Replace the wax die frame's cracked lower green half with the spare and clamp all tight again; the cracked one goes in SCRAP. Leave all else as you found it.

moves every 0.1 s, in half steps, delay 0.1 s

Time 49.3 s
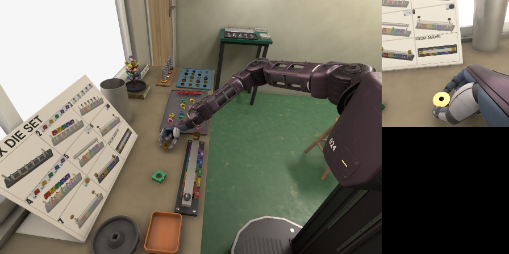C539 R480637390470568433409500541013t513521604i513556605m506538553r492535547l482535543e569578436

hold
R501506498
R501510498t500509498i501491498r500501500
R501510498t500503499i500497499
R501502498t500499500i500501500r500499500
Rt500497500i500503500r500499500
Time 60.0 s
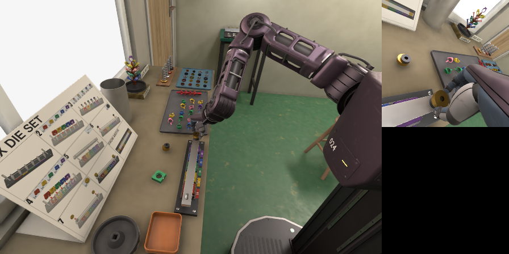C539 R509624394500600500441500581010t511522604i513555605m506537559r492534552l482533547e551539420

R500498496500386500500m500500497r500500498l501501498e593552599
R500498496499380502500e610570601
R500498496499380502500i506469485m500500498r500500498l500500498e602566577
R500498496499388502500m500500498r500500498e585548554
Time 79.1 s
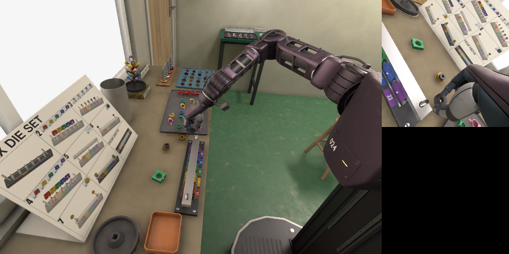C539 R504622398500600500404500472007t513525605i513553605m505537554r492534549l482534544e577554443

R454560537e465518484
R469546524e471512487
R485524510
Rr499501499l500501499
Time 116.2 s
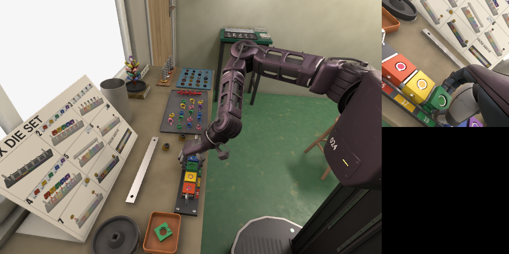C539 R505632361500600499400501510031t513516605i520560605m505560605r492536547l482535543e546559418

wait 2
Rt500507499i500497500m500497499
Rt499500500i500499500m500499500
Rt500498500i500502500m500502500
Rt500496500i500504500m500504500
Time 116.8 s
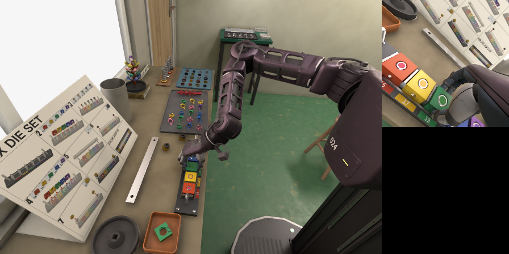C539 R505633361500600499400500510033t512515605i520561605m505561605r492536547l482535543e546559418

Rt500495500i500507500m500507500r500500501l500500501
Ri500505500r500499504l501498502
Rt500498500m500503500r500499503l500498504
R501494498r500499505l500499503
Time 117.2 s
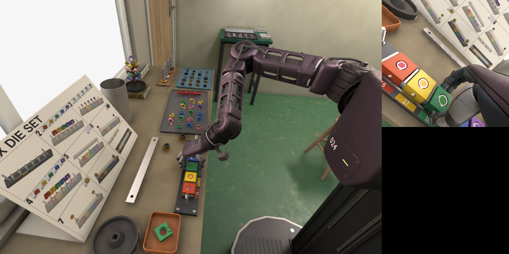C539 R505633361500600499400501510044t512510605i520567605m505568605r492535550l482533545e546559418

R501484498t500501500r500499504
R494472499t501504500i500499500m500499500r500499504l501500504
R484464501t501508499i499496499m500496499r500500501l501500502
R460472504t500501500i500498500m500498500r500500501l500500503
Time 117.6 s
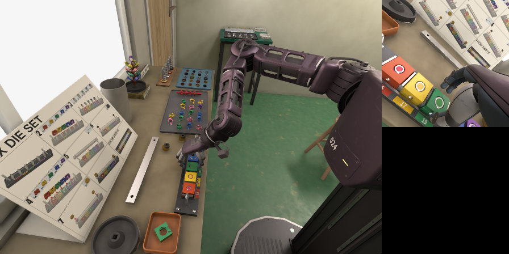C539 R503628362500600499400500510039t513514605i520566605m505566605r492534555l482533549e546556419

R430490508500502500500t500504500i500497500m500497500l500500501e486486479
R403508512t500501500m500498500
R389518514502502501500t500504500
R386520514502502501500t499500500m501500500
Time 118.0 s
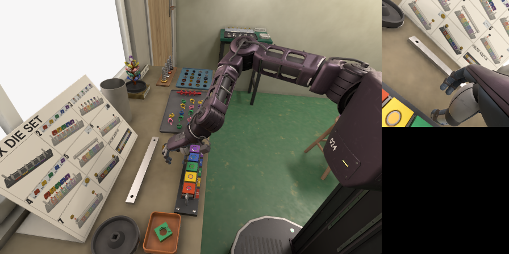C539 R487629364501600500401501511034t513517604i520563605m505563605r492534555l482533550e543555414

R386520514t500499500i500499500m500499500e466520444
R396516513m500499500
R417514511501502503500
R447510506
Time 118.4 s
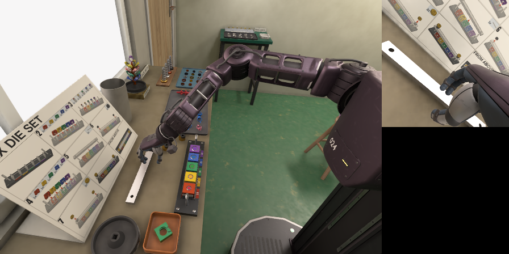C539 R466632367501600500401501512034t513516604i520563605m505563605r492534555l482533550e537560403

hold
hold
hold
hold
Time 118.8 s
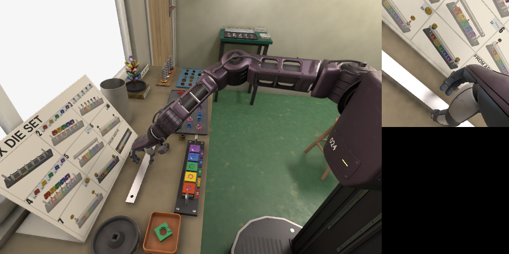C539 R463633367500600500401500512034t513516604i520562605m505563605r492534555l482533550e537561401

R501500498
R500510500
R500530500
R500538500t500505500i500495500m500496500
R501524498
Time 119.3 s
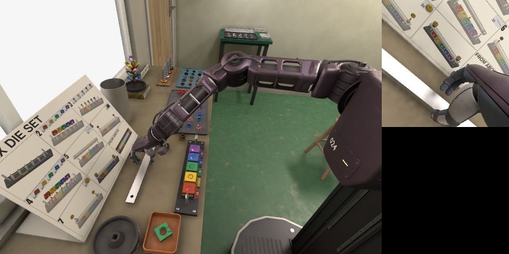C539 R463637367500600500401500512033t513516604i520562605m505562605r492534555l482533550e536564400

Rt500505500i500495500m500495500
Rt500505500i500495500m500495500
Rt500505500i500495500m500496500
Rt500506500i500501500m500501500
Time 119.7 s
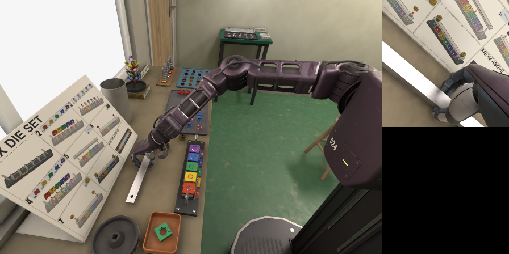C539 R463638367500600500401500512025t513519605i520557605m505557605r492534555l482533550e536565400

R501502498500500500500t500507498i500498499m500498499
Rt501516496i499493498m500493498r500500498l500500498
Rt502524491i498487496m500488495
R501500498t503525491i498487496r500500497l501500498
R501496498t503526490i498487496m499489495l501500498
R501488498r500500498
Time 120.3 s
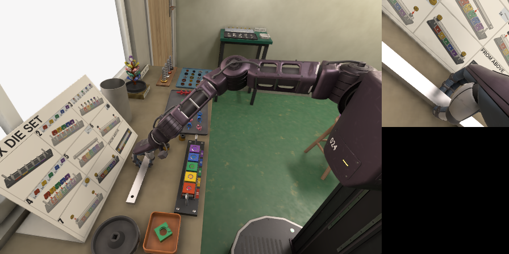C539 R463638367500600500401500512020t513522604i520555605m506555605r492534552l482533548e536565400

R509464496t503525491r500500498l500500498
R523440494m500488496r500500498l500500498e508454524
R552434491
R579442487r500500498l500500498
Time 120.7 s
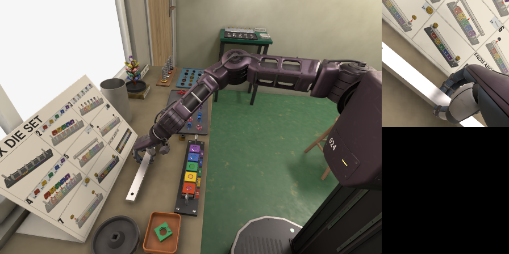C539 R467630367500600500401500512020t513522604i519555605m506555605r492533550l482533545e538558405

R596454485
R604458483e529464547
R609462483e529462540
R607462482t502525491m499488495r499501499l500501499
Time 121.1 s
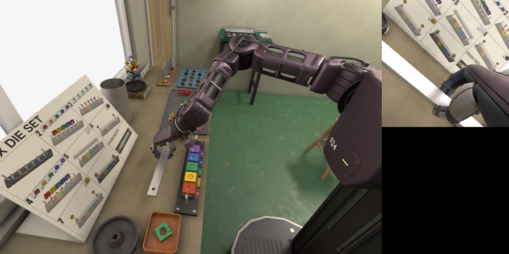C539 R487622364499600500401499512020t513522604i519555605m506555605r492533549l482533544e544551414

R597466483
R582474487
R557494490
R535512494r500501499l500501500
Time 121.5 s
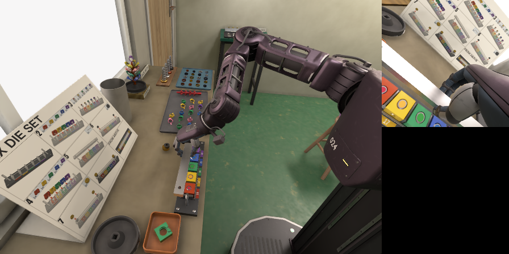C539 R502617362499600500401499512020t513522604i519555605m506555605r491534548l482534543e547548418

R516516495
hold
hold
hold
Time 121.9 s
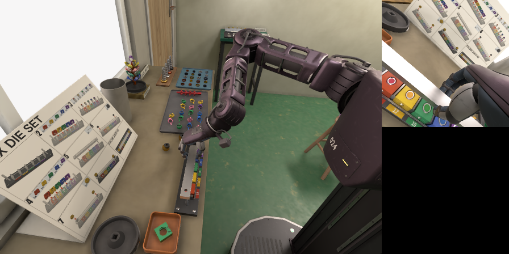C539 R505619361500600500401500512020t513522604i519555605m506555605r491535547l482535543e547550419

R502500496500498500500
R504504497
R505510498500496500500
R504510500
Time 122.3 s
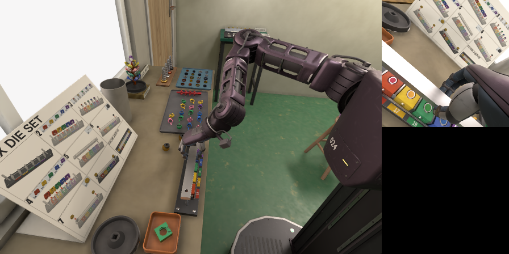C539 R505621361500600500401500511020t513522604i519555605m506555605r491535547l482535543e547550419

R503510499e499504497
R501510498e497502496
R502510496e497502496
R502510496
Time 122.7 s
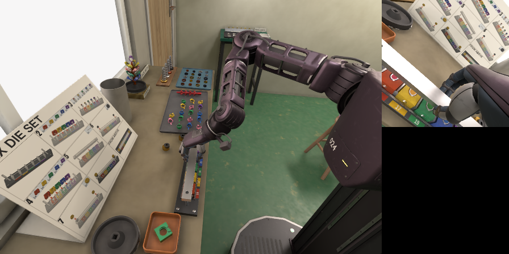C539 R505623361500600500401500510020t513522604i519555605m506555605r491535547l482535543e547551419

R501510498
R501510498
R501510498
R501510498
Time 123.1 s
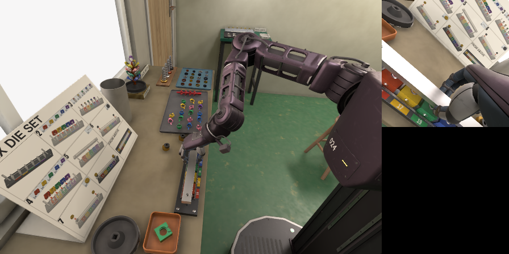C539 R505625361500600500401500510020t513522604i519555605m506555605r491535547l482535543e547552418

R501510498
R503510499
R501498498
hold
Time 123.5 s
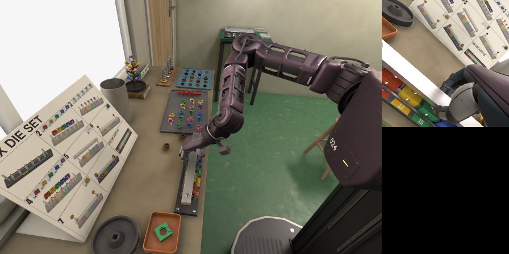C539 R505626361500600500401500510020t513522604i519555605m506555605r491535547l482535543e546554418

R501498498
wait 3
R503496499
R501494498
R501494498
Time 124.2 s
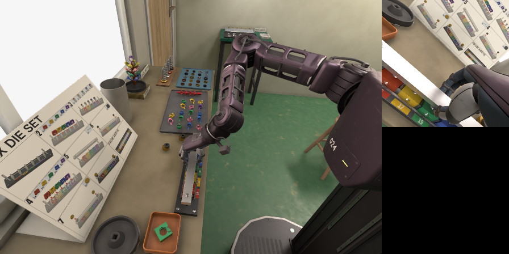C539 R505626361500600500401500510020t513522604i519555605m506555605r491535547l482535543e547554418

Ri499487496m499487494r500501500
hold
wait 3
R503498499
R503504499
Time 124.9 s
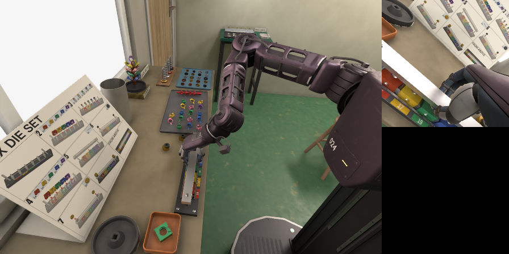C539 R505626361500600500401500510020t513522604i520555605m505555605r492536547l482535543e547553419

R503508499
R501510498
R502510496
R502510496
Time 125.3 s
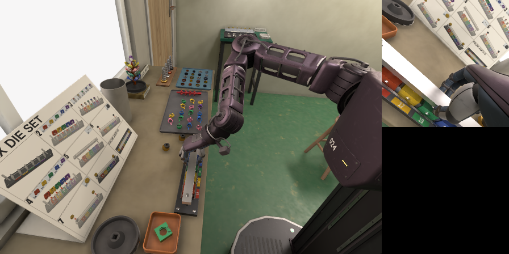C539 R505628362500600500401500510020t513522604i520555605m505555605r492536547l482535543e546555418

R501508498
R501502498
hold
hold
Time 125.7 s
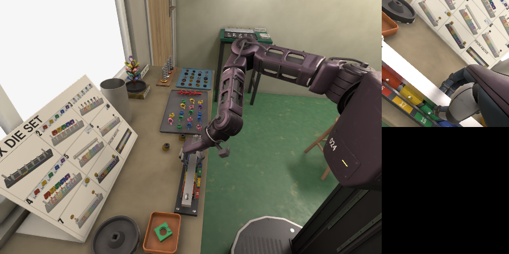C539 R505629361500600500401500510020t513522604i520555605m505555605r492536547l482535543e546556418

R501500498t501513496i499493498m500494497
Rt501500500i500499500m500499500
Rt500498500i500502500m500502500
Rt500497500i500505500m500504500
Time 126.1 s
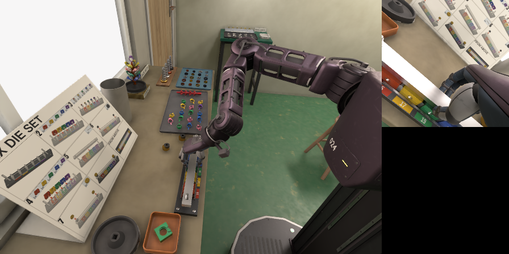C539 R505629361500600500401500510023t513520605i520555605m505555605r492536547l482535543e546556418

Rt500495500i500508500m500507500r500500501l500500501
Ri500506500r500497503l500500503
Rt500498500i500503500r500498505l500499503
R501488498r500499503l501498504
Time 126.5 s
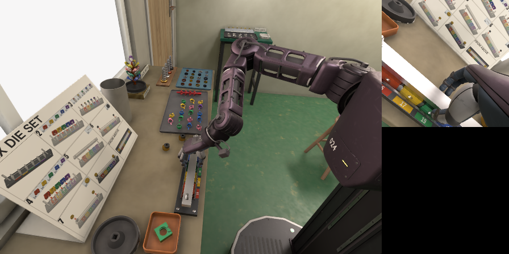C539 R505629361500600500401500510034t513515605i520563605m505562605r492534549l481535545e546556418

R501468498r500500502l500499503
R503460499r500500502
R504474497l500500501
Rr500500502l501500501
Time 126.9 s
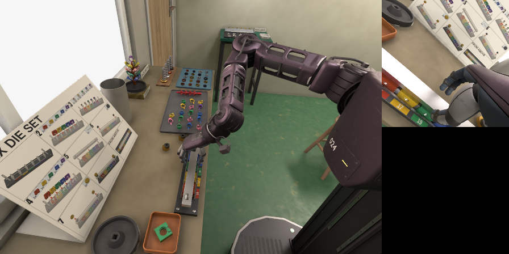C539 R505624362500600500401500510034t513515605i520563605m505563605r492534553l481533548e547553419

Rr500500502
Rl500500501
hold
Rt500498501i499503501m500497499r500500501
Rt500491501i498511501m499486491
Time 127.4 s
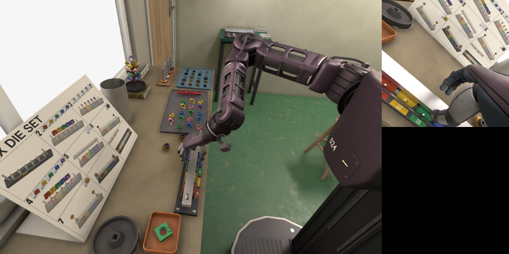C539 R505624361500600500401500510035t513515605i520563606m505563605r492534555l482533550e547553419

Rt500482500i496520500m499477476
R501498498t500478498i495521498m500480467
Rt500483498i495514497m501489472
Rm501498484
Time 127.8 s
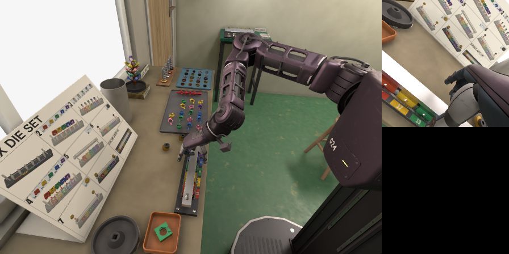C539 R505624361500600500401500510056t513493604i515587605m505538571r492533555l482533550e547553419

Ri498502499m500498494
Rm500499495
R500500500t500507501i500496501
R497496519502496501500t500516501i500484501e511488513
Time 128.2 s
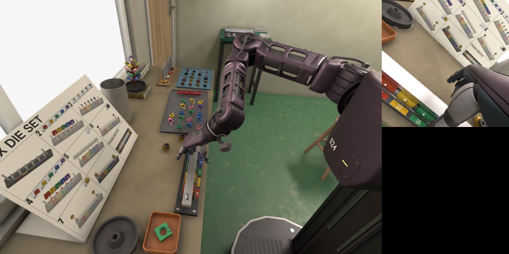C539 R505624362500600500401500510057t513492604i513588604m505536563r492533555l482533550e547553419

R491492543502490501500i500484501
R482486572500486500500t500511500i500488500
R479484591500482500500t500512500i500488500
R477482603500480500500t500504500i500497500
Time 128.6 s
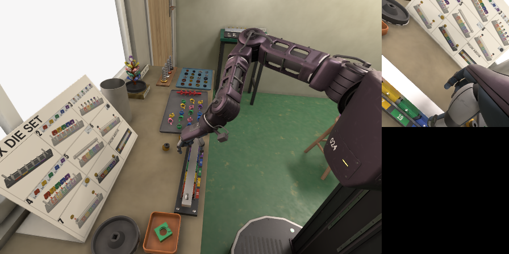C539 R502622374500600500400500502031t513509605i513569605m505536562r492533556l482533550e555550428

R476482605500478500500t500511499i500490499m500500499r500500499l501500499
R474486604500478500500t500503500i500495500m500501500r500501500l501499501e567504549
R475492600500478500500t500503500e558516540
R479514586502478501500t500503500i500497500m500500501l500500501e539520525
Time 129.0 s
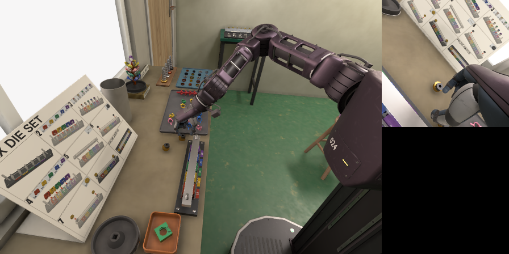C539 R497619392500600500401500489021t513516604i513562605m505537562r492534555l482533550e565549436

R484536564502478501500t501514497i501487497m500500498r500500498l500500498e517520511
R491550538502480501500t500503500i500496500m500499500r500499500l500500499e503526504
R497550519500484500500t499497501i499504501m500500501e501532503
R502534505t499494501r500500501l500500501e501528503
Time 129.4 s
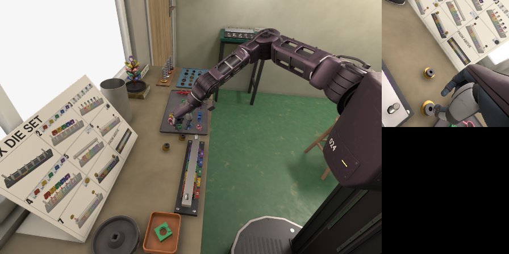C539 R495628404500600500403500474013t513521604i513557605m505536562r492533555l482533549e570555439

hold
R501500498502500501500i500501500
hold
hold
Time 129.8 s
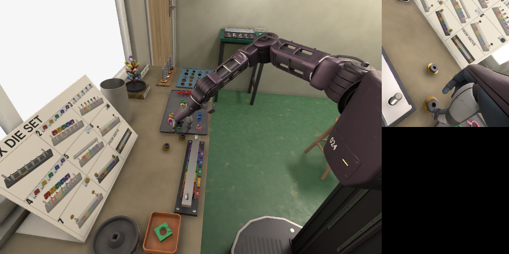C539 R494629404500600500404500473018t512518604i513561605m505537563r492534556l482533550e570557439

R505510498
R509520500
R507528499
R503526499t500505500i500495500
